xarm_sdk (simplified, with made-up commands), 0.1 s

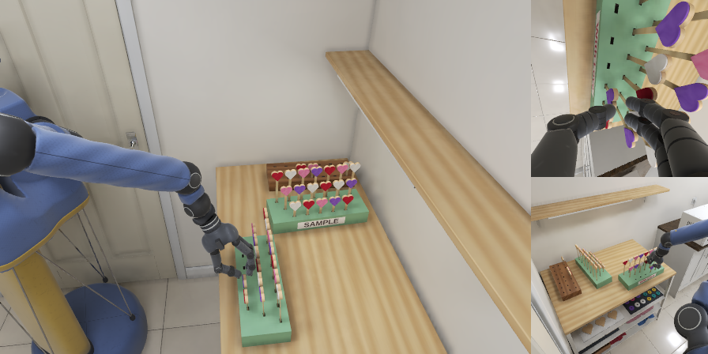R 101 -907 173, 5 -49 -87, 62 -67 41, 14, tips 0 -17 175, 15 19 179, -15 19 179. Base. Camera -531 -1324 1119, 70 37 -61, 47 -88 0
arm.set_servo_cartesian([101.5, -907.2, 172.9, 154.7, 16.1, 35.6])
arm.set_gripper_position(79)
arm.move_thumb(0.0, -17.3, 174.7)
arm.move_index(15.2, 19.1, 178.5)
arm.move_middle(-15.2, 19.4, 179.0)
base.move(0.0, 0.0, 0.0)

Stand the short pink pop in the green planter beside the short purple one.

arm.set_servo_cartesian([122.5, -890.4, 203.9, 155.3, 16.9, 38.3])
arm.set_gripper_position(121)
arm.move_thumb(0.0, -22.3, 176.7)
arm.move_index(15.2, 23.0, 178.2)
arm.move_middle(-15.2, 23.3, 178.6)
